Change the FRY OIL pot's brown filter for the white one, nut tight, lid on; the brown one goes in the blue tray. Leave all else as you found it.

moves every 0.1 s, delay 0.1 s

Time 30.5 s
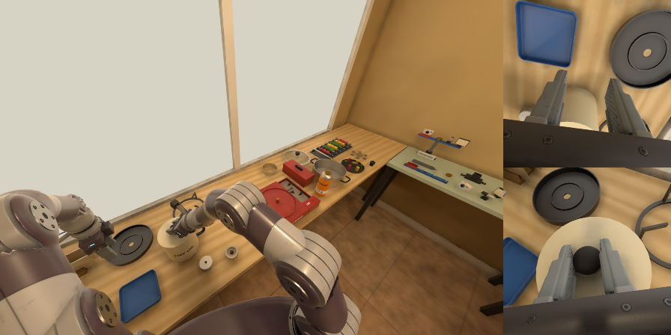C540 R417660347425564519524500597031e496572307 L379649318500600500440500580046e419551278

R502480500
R513474503500502500500
R527472507500505500500 L503499500500501500500
R541477512500507500500 L513500507500505500500
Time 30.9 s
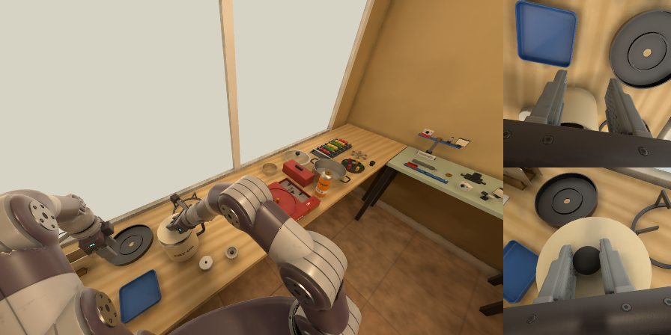C540 R420652349426564520526500596031e500567305 L379649318500600500441500580046e419551278

R551485516500509500500 L524501515500510500500
R555492518500510500500 L530504520500521500500
R556495518500511500500 L532507521501531500500
R556497517500511500500 L531509520501537500500
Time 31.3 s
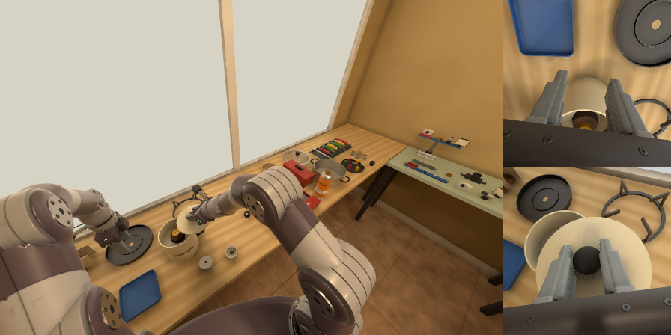C540 R441646356429564530539500592031e511558303 L388651325500600499461501592046e422552281

R557499517500512500500e524492498 L529509518500540499500
R557500517500513500500e522493498 L528508517500541499500
R557501517500514499500e521495498 L527508518501541500500
R557502518500514499500 L527509518501540500500
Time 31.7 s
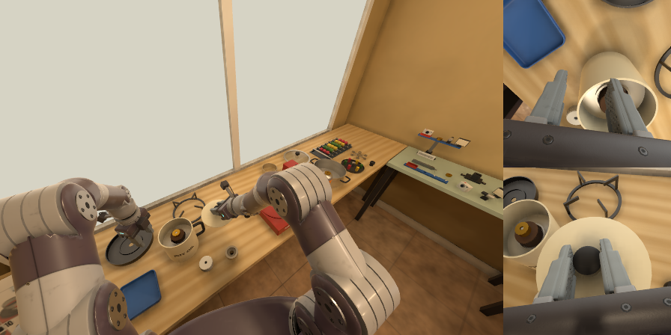C540 R465646364435563542555501584031e522555302 L400655333500600499519501598046e426553287

R557502518500514499500 L528508518501538499500
R557502517500515500500 L528507518500532499500
R558502517500516500500 L528506518500526500500
R558502518501516499500 L525504516501517500500
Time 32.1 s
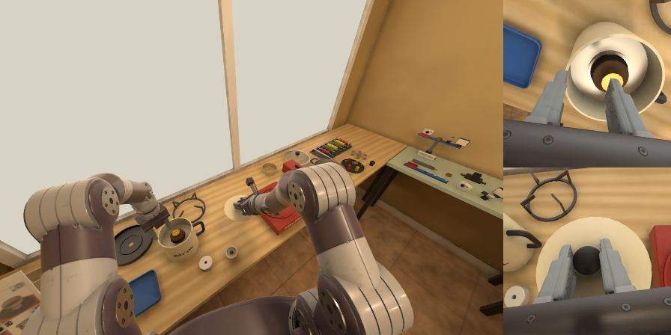C540 R489647372445564554571501570031e531554301 L412659342500600499566501575046e431556292

R558502518501515499500 L521502513501509499500
R558502517500516500500 L512500507501504499500
R557502517500516500500
R556501516500515499500 L500499499
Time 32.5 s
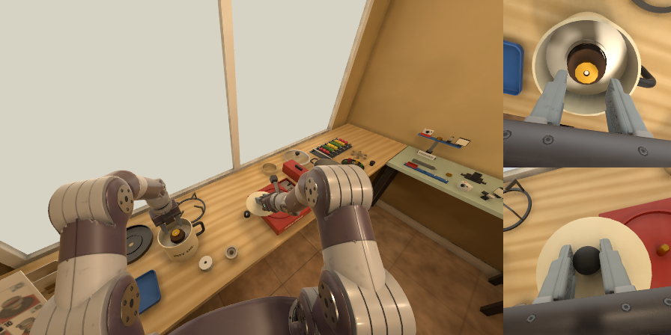C540 R514648379459564565585501553031e539554302 L419660347500600500576500565046e434558296

R553501515500514499500
R544501512500512499500
R532500509501509499500
R518499504501505500500
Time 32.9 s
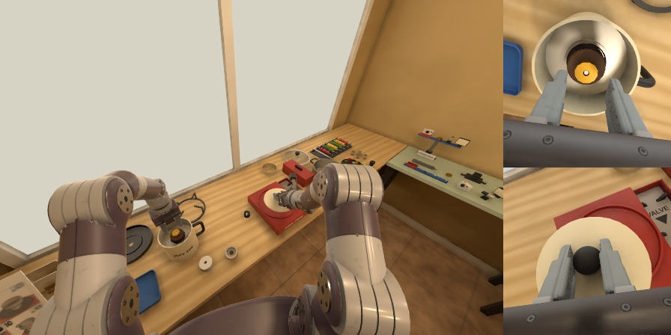C540 R534649386472564571593500537031e545556304 L419660347500600500576500565046e434558296

R506498501500502500500
hold
hold
hold
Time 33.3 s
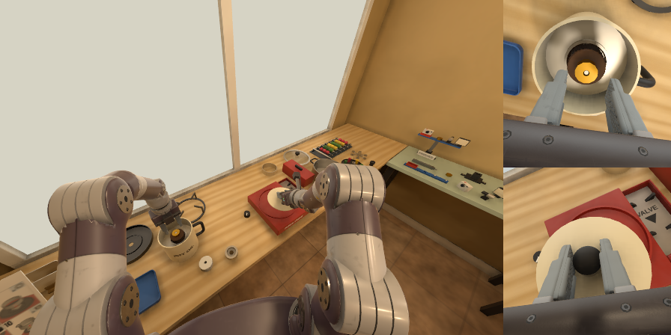C540 R537649387474564572594500534031e546556305 L419660347500600500576500566046e434558296

hold
hold
R499499499 L499499499
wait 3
L500507498500495500500
L500515498500490500500
L500519498500488500500
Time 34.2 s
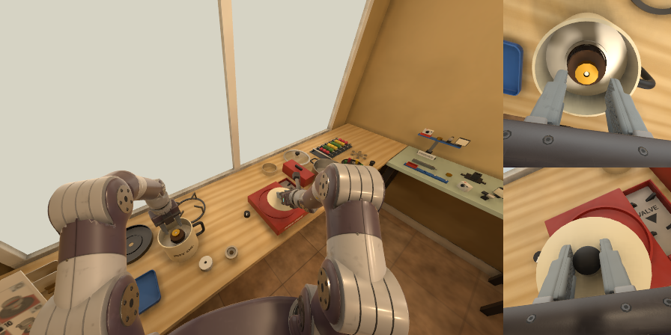C540 R536649387474564572594500534031e546556305 L418661347500600500574500568046e434558297

L500519498500489500500
L501517498500494500500
L501512499
L500506499
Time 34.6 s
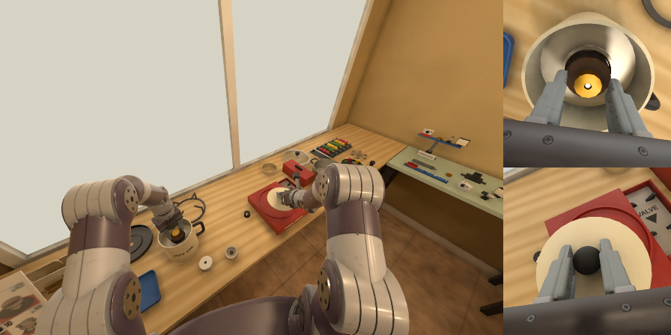C540 R537649387474564572594500534031e546556305 L419670346500600499563500578046e433563300

hold
hold
L500499499
L500499499500499500460
L500499499500499500460
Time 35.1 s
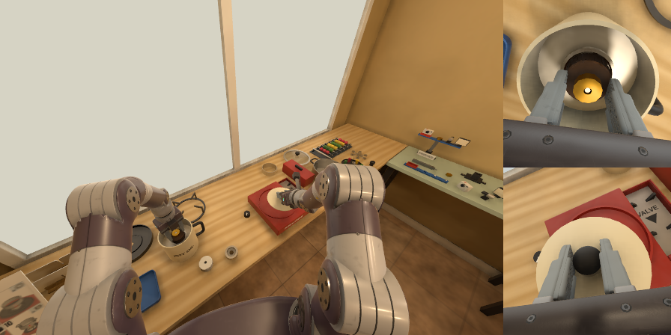C540 R537649387474564572594500534031e546556305 L419671346500600500563500578046e433564301

L500499499500500500460
hold
L500500498
L500502498500498500500
L500504499500496500500
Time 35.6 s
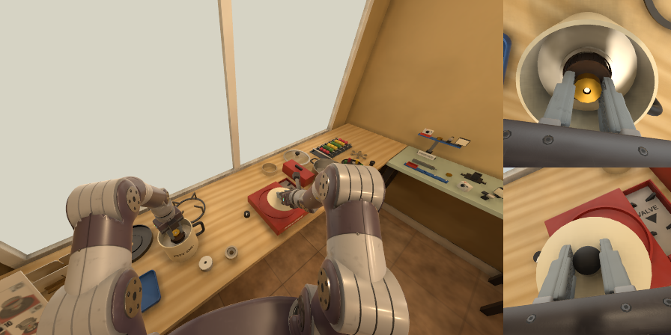C540 R536649387474564572594500534031e546556305 L419671346500600500563500578030e433564301

L500505499500489500500
L500505499500483500500
L500505499500479500500
L500505498500479500500
